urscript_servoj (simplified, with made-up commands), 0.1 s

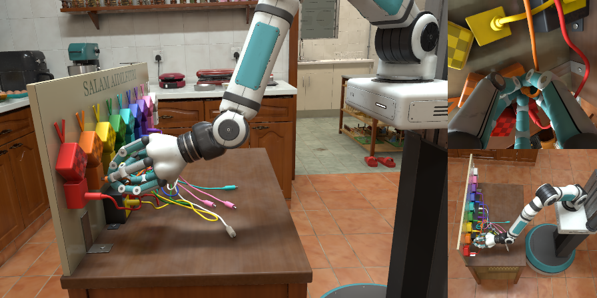R joints -30 52 102 40 -48 -126, 743 254 938, 94 -1 -35, -10 95 -30, 6, tips 0 -10 145, 10 -7 146, 8 10 146, -6 9 145, -9 -3 145. Torso joints 722. Base. Camera 515 908 1184, 1 -96 -28, -100 0 -4
servoj([-0.5185, 0.9149, 1.7719, 0.6911, -0.8325, -2.1977])
rq_move(245)
set_thumb([0.000, -0.010, 0.145])
set_index([0.010, -0.007, 0.146])
set_middle([0.008, 0.010, 0.146])
set_ring([-0.006, 0.009, 0.145])
set_little([-0.009, -0.003, 0.145])
set_torso([0.722])
set_base([0.000, 0.000, 0.0000])

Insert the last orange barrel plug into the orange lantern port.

servoj([-0.5083, 0.9241, 1.7453, 0.6821, -0.8166, -2.1949])
rq_move(191)
set_thumb([0.000, 0.021, 0.119])
set_index([-0.030, 0.010, 0.103])
set_middle([-0.018, -0.025, 0.103])
set_ring([0.018, -0.026, 0.103])
set_little([0.031, 0.009, 0.102])
